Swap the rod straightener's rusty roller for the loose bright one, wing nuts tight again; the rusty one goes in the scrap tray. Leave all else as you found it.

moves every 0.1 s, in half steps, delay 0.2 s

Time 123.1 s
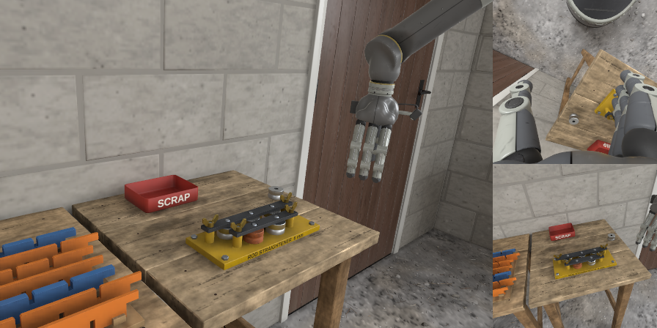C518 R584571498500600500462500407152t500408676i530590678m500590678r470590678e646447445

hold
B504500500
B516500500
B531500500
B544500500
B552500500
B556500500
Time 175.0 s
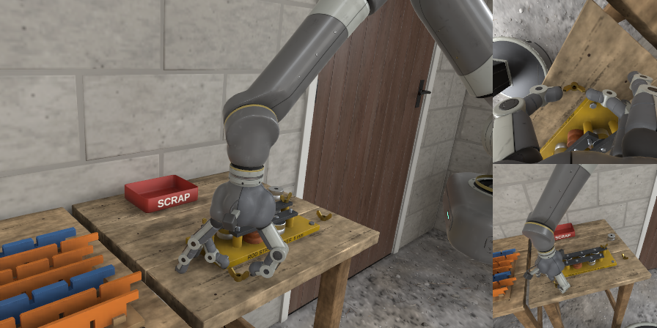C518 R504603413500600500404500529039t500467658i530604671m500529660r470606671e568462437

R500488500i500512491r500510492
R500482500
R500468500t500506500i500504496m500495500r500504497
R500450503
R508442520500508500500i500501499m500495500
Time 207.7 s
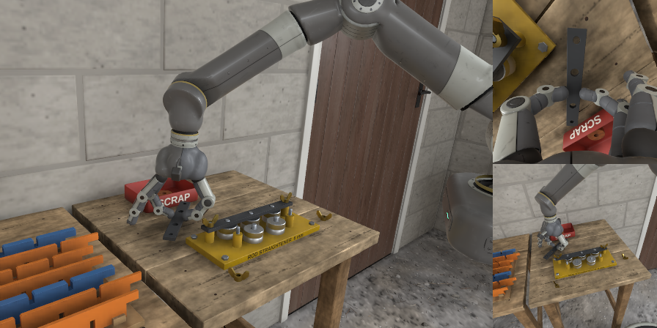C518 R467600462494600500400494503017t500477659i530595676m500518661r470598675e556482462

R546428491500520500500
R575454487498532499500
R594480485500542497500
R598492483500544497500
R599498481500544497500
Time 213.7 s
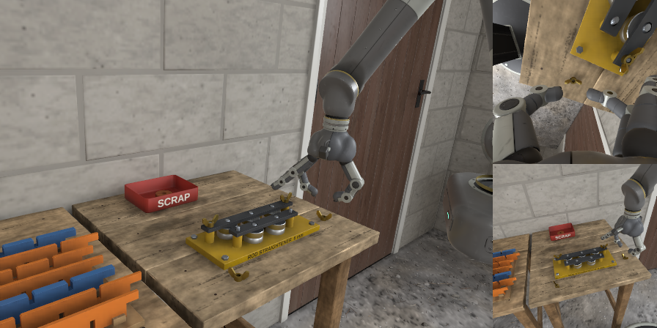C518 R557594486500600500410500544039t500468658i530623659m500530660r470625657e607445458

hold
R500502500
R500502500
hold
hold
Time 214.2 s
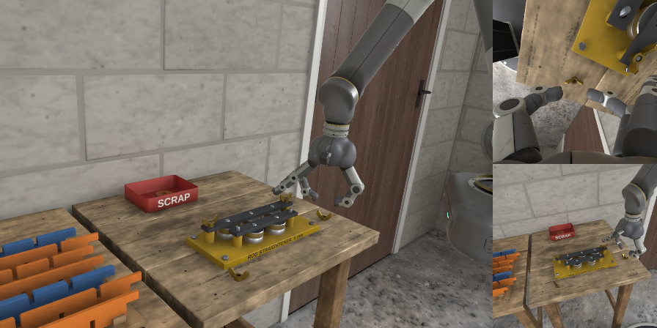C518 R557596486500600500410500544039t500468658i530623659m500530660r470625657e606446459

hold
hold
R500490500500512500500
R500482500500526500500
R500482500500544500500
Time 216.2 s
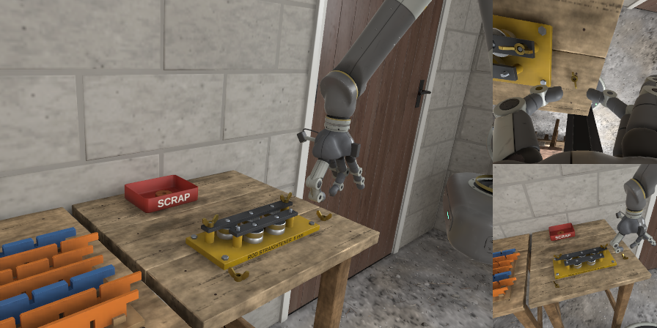C518 R557593486500600500576501565039t500468658i530623659m500530660r470625657e604444450

R500500500500570500500
R500500500500570500500
R500502500500568500500
R500504500500570500500
R500512500500568500500
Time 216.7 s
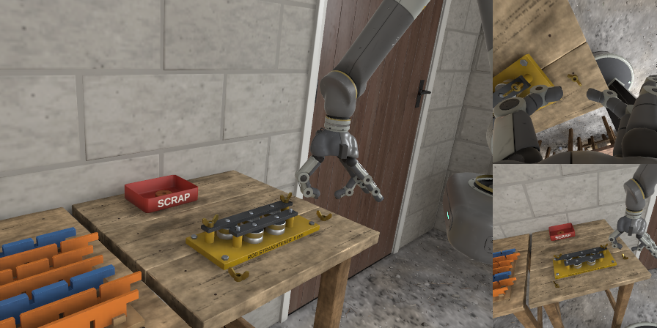C518 R557593486500600500600500504039t500468658i530623659m500530660r470625657e601444447

R500522500500562500500
R500534500500544500500
R500540500500524500500e470516518
R500532500500510500500e478512517
R500518500e486508510
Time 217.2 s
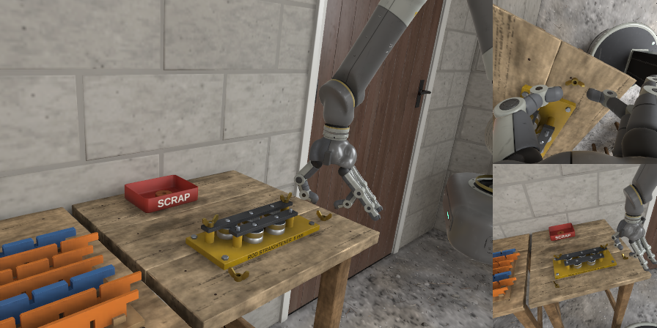C518 R557600486500600500590500456039t500468658i530623659m500530660r470625657e594447449

R501510498e494504505
R500506500t500505500i500502498m500496500e496502502
R500502500t500506500m500495500e499500502
Rm500495500
Rt500503500m500495500
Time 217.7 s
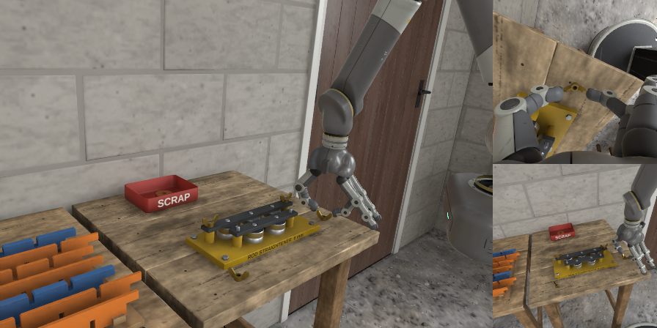C518 R557603486500600499589500455033t500471658i530622659m500527660r470625657e592449450

Rt500500499i500502498m500496498r500499501
Rt500503498i500498501m500492496r500493506
Rt500506496i500494505m500488494
Ri500492506m500489495r500492506
Rt500508496i500494504m500488495r500492506
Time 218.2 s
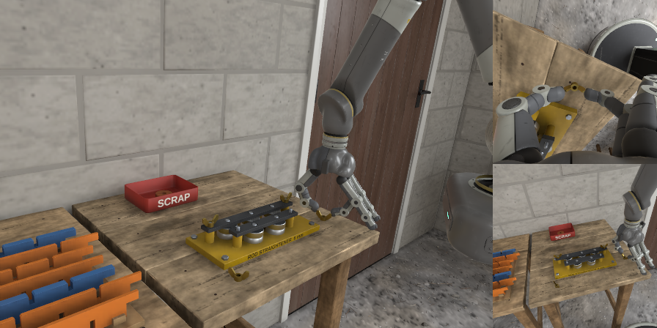C518 R557603486500600500589500455032t500471658i530617664m500526660r470620661e592449450

Rt500508497i500496503r500492506
Ri500499500r500492505
Ri500501499r500492505
Rr500492505
R500498500i500495503r500492505
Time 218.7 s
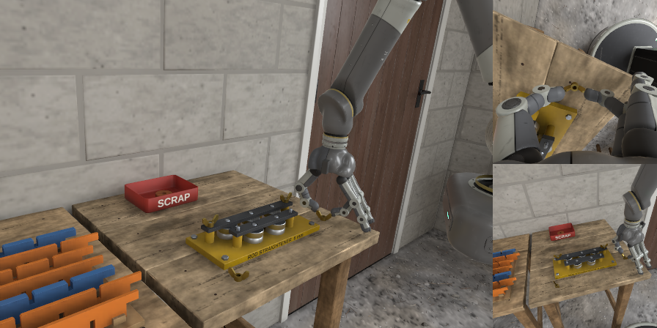C518 R557603486500600500589500455031t500471658i530607670m500526660r470608669e592449450

R500494500r500492504
R500488500
R500482500i500497502r500496502
R500474500t500508496r500496502
R500454500
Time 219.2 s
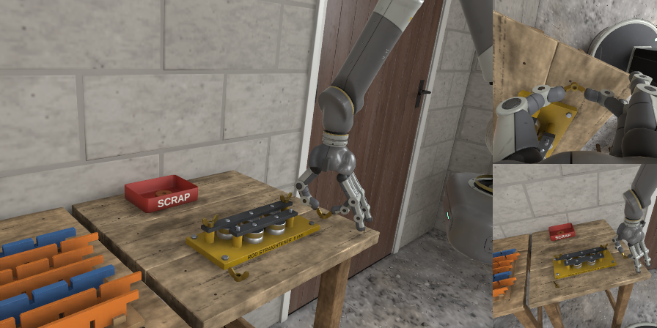C518 R557601486500600500590500455031t500471658i530603673m500526660r470598675e594448449

R500436500500498500500i500500499
R497422498500482500500
R492422494501462498500i500500499m500488496
R485446490501440498500i500496502
R482476487500422500500i500494503
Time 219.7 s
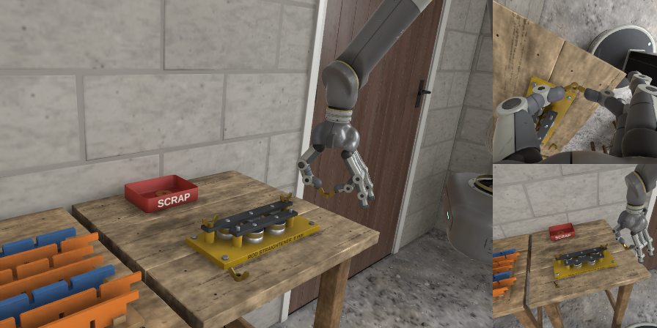C518 R556583485500600500595501469031t500471658i530601673m500526660r470595677e609442442

R480494486498416499500
R480498486498414499500
R482500485500416500500
R482500485500416500500
R480500486500416500500
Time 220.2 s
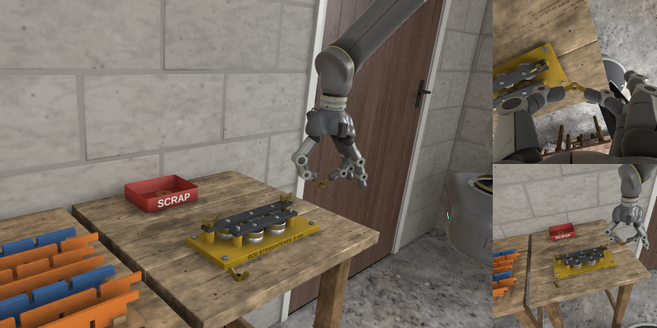C518 R551580481500600500589500546031t500471658i530596676m500526661r470595677e609441441

R480500486499414502500
R482500485499414502500
R483500486500416500500
R483500486500416500500
R482500485500416500500
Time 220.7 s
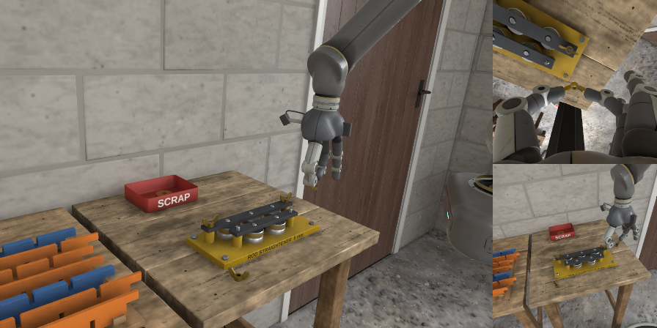C518 R546580477500600500526500597031t500471658i530596676m500526661r470595677e608442442

R480500486500416500500
R480500486500416500500
R480500486499414502500
R482498485499414502500
R482498485500416500500
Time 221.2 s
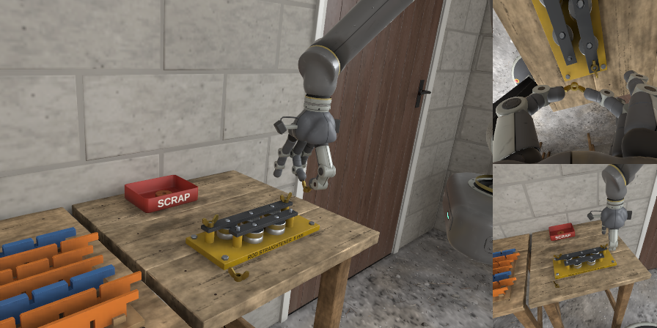C518 R540580473500600500446500584031t500471658i530596676m500526661r470595677e606443443

R482500485500416500500
R482500485500414500500
R483500486500416500500
R483502486500420500500
R483508486500426500500
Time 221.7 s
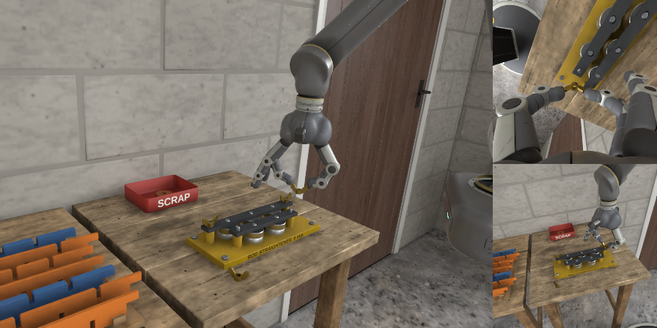C518 R535580469500600500402500517031t500471658i530596676m500526661r470595677e604443445

R487516491500442500500
R492520494500460500500
R495518497500480500500
R500514497
R501510498
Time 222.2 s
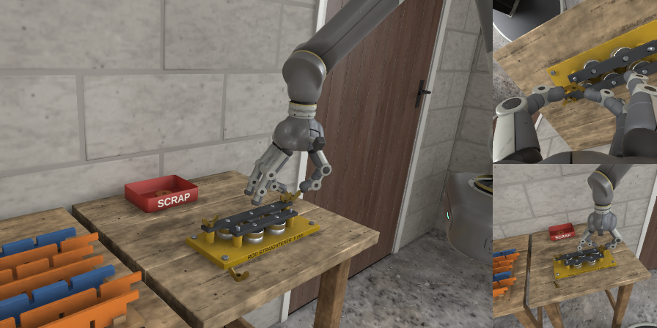C518 R532583467500600500405500470031t500471658i530596676m500526661r470595677e601445447

R500506500499500502500
hold
hold
R500500500
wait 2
R502510501502500501500t500512494i500502499m500481490r500503498
R503518500502500504500t500518491m500473485
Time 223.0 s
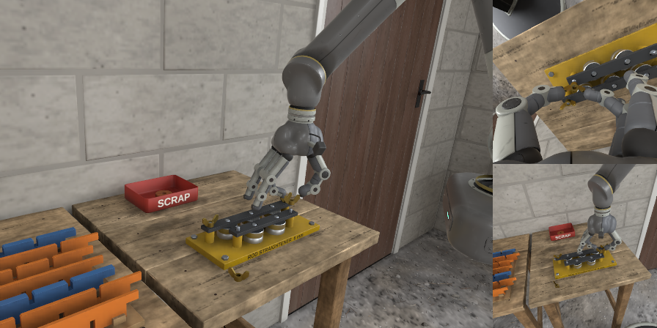C518 R532585466500600499405499469031t500471658i530596676m500526661r470595677e599446449

R501520498i500500499m500472484r500501499
R500516500500504500500t500519490i500499500m500471483
R500508500500528500500i500498501r500498501
R500502500500554500500m500471484
R500502500500566500500
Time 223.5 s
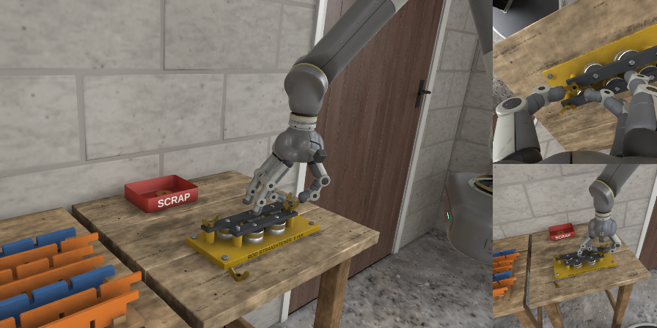C518 R532589466498600500404499474031t500471658i530596675m500526661r470596675e597446449

R500502500500564500500t500515493m500477489
R500502500500540500500t500505498m500492497
Rt500499500i500501500m500501500r500501500
Rt500498500m500502500
Rt500496500m500504500
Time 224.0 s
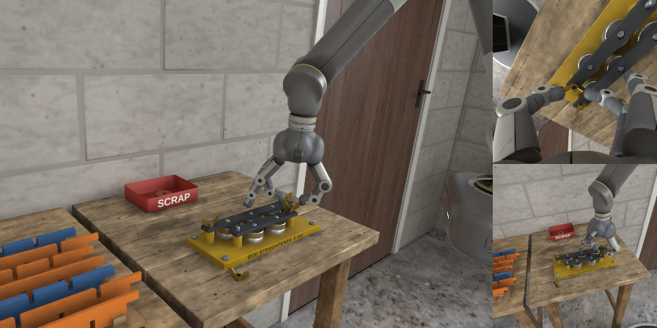C518 R532589466499600501402499521031t500471658i530595676m500526661r470595676e596446447

hold
Ri500505497m500503500r500505497
Rt500499500i500515491m500501500r500516491
R501500498t500498500i500517490m500503500r500519489
R502502484498496499500i500518488r500519488
